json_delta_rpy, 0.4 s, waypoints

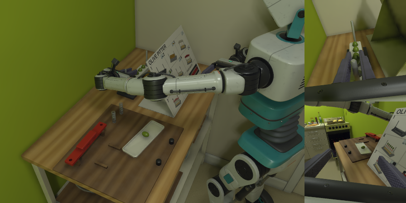R 275 145 156, -17 97 -16, 97 13 -21, 128. L 599 371 113, 44 -83 -34, -88 -47 0, 21. Base. Camera -406 949 885, 63 -44 -64, -56 -83 2

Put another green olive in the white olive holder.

{"right": {"position": {"x": 0.1, "y": 0.0, "z": 0.0}}, "left": {"position": {"x": 0.1, "y": 0.0, "z": -22.0}, "grip": 0.15}, "base": {"forward": 0.1, "left": 0.0, "turn_left": 0.0}}
